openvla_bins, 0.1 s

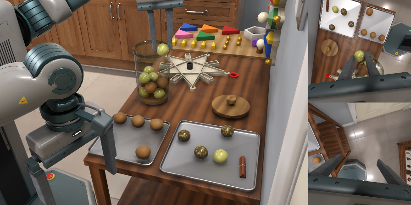R -137 167 601, 5 83 56, -67 44 -60, 128. L 25 -174 947, 8 86 51, -99 11 -4, 36. Base. Camera 636, -5 -82 -56

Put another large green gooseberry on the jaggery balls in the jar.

128 128 128 128 128 128 255 123 122 137 127 122 124 70 128 128 128
